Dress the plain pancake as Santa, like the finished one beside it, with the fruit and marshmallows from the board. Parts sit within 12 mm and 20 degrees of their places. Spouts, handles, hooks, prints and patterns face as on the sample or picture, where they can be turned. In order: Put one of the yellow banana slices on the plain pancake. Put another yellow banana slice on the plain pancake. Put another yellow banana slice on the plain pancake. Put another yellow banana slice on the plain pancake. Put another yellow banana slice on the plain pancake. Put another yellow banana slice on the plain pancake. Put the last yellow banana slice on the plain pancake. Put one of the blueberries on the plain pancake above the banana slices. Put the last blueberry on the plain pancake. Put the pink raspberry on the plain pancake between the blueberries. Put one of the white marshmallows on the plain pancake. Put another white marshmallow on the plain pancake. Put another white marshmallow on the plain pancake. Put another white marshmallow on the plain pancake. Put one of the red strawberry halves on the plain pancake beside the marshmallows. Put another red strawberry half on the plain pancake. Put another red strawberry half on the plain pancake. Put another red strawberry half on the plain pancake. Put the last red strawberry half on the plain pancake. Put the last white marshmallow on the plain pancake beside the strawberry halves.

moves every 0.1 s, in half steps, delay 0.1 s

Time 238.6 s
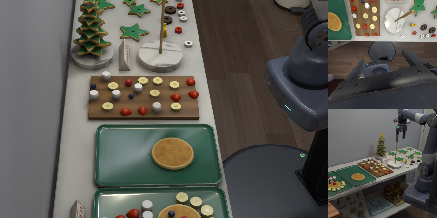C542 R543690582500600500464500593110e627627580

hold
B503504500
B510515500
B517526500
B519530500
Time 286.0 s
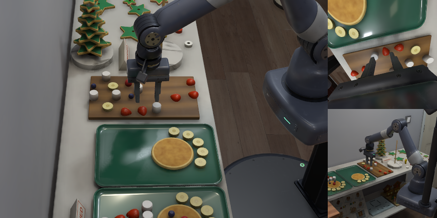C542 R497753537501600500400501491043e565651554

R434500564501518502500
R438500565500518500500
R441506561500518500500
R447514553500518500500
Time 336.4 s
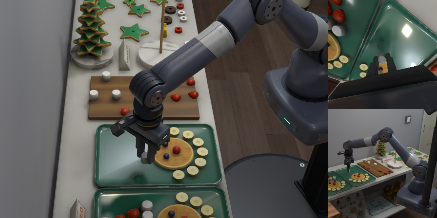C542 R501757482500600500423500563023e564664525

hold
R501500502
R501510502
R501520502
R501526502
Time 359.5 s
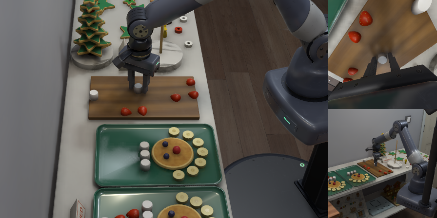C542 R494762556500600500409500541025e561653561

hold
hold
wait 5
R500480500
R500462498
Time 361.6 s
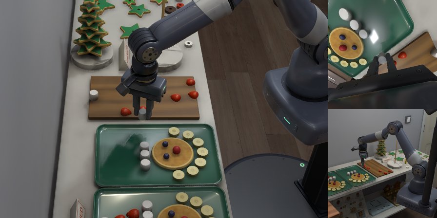C542 R499754513500600501406500535023e566654541

R507514450
R505510470500498500500
R503506486
hold
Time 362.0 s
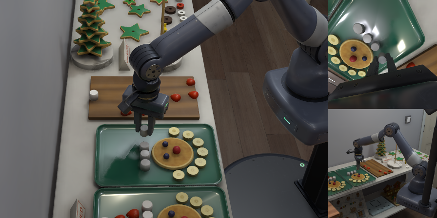C542 R500757505500600500406500533023e565656537

hold
hold
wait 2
R501498504
hold
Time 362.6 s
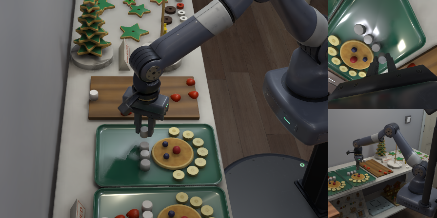C542 R500757505500600500406500533023e565656537

hold
hold
R501510502
R501522502
R501526502
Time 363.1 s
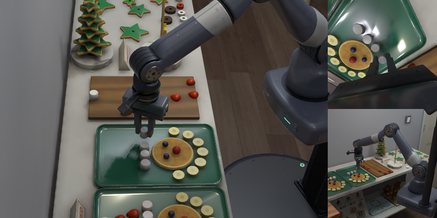C542 R500759505500600500406500533023e564657537

R502524500
R502518500
R501510502500500500508
R501502502
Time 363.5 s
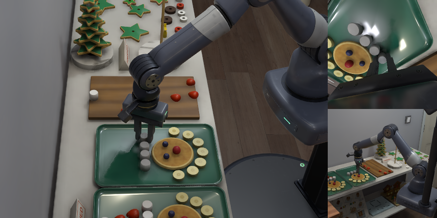C542 R500764505500600500406500533025e563659536

hold
hold
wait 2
R501482502
R501464502500498500500
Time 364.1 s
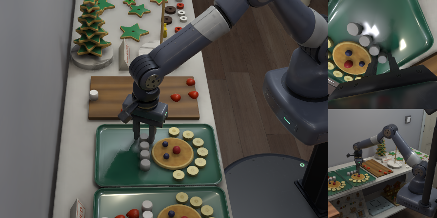C542 R500762505500600500406500533031e563658536

R500454508498488500500
R499454520498478500504
R498462541500470500500
R499476560500466500500
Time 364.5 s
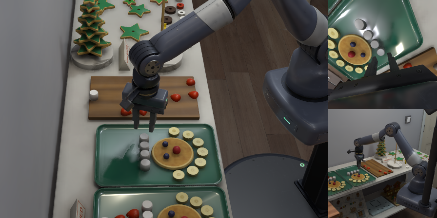C542 R499753510500600500402500519035e566654540

R497492576500464500500
R497504586500462500500
R498512582500462500500
R498514572500464500500
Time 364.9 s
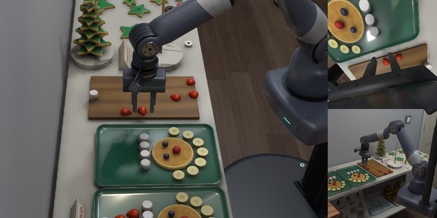C542 R498754527500600500400500491035e566651548

R499514553500468500500
R500512533500474502500
R500506515500486502500
R500500506502496500500
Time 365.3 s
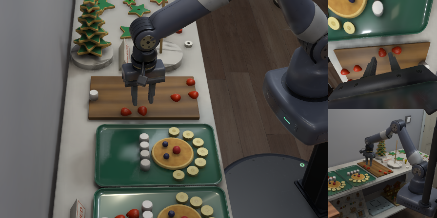C542 R498756535500600499404500472035e565651552

hold
R502500500500500500500
hold
R502498500
hold
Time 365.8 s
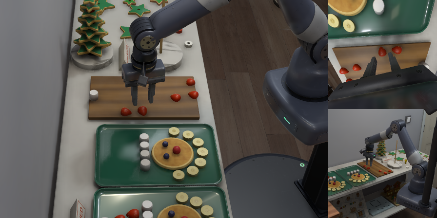C542 R498756535500600500404500472035e565651552

hold
hold
R502498499
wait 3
R500512502
R499526504
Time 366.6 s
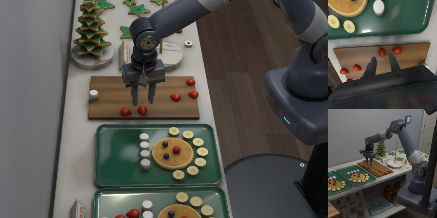C542 R498757534500600500404500472035e565651551

R501530502
R501526502
R502518500
R502510500
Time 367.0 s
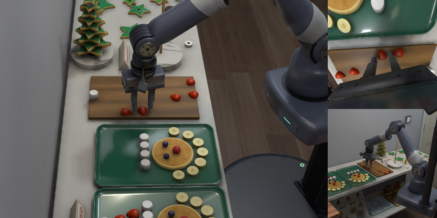C542 R498763535500600500404500472035e562654551

R502504500
hold
R501498502500500500490
hold
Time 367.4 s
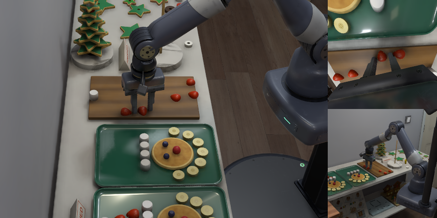C542 R498764535500600500404500472035e562654551

hold
hold
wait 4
R502482500
R500464500500502500500
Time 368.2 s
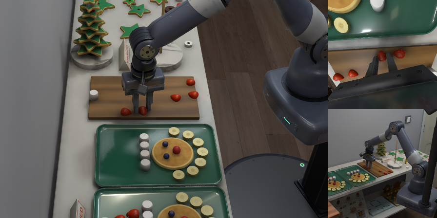C542 R498764535500600500404500472026e563653551

R500454494500510500500
R500454485500522500500
R498464467500538500500
R496474450500554500500
